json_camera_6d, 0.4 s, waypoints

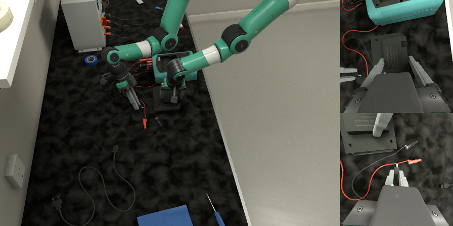R -140 -33 1431, 35 77 53, -17 61 -77, 14. L 7 -72 1451, -8 35 93, 100 -2 9, 70. Base. Camera 1074, -4 -67 -74
{"right": {"position": [-0.140, -0.033, 1.431], "rotation": [0.920, -0.183, -0.346, -0.169, 0.612, -0.773], "gripper": 0.014}, "left": {"position": [0.007, -0.072, 1.451], "rotation": [-0.052, -0.935, 0.350, 0.996, -0.021, 0.091], "gripper": 0.070}, "base": [0.000, 0.000, 0.000]}

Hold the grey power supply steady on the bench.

{"right": {"position": [-0.109, -0.024, 1.439], "rotation": [0.920, -0.356, -0.164, 0.077, 0.574, -0.815], "gripper": 0.000}, "left": {"position": [0.008, -0.072, 1.451], "rotation": [-0.052, -0.935, 0.351, 0.996, -0.021, 0.092], "gripper": 0.052}, "base": [0.000, 0.000, 0.000]}
